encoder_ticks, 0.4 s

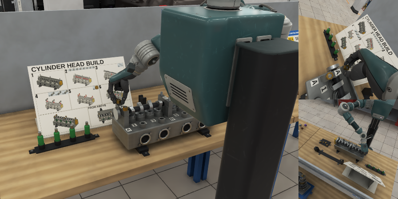R joints 99 26 -124 109 -133 36 -111, 506 49 175, 0 1 -100, 75 66 1, 14, tips 14 32 125, 24 61 126, 7 61 125, -10 40 66, -21 39 60. Torso joints 848. Base. Camera -426 442 640, 79 -45 -42, -48 -88 3
3170,2344,642,3286,531,2459,785,14,14,32,125,24,61,126,7,61,125,-10,40,66,-21,39,60,848,0,0,2048

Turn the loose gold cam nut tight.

3093,2290,738,3307,479,2810,1135,0,17,46,121,23,55,125,6,57,124,-10,41,64,-21,39,58,847,0,0,2048
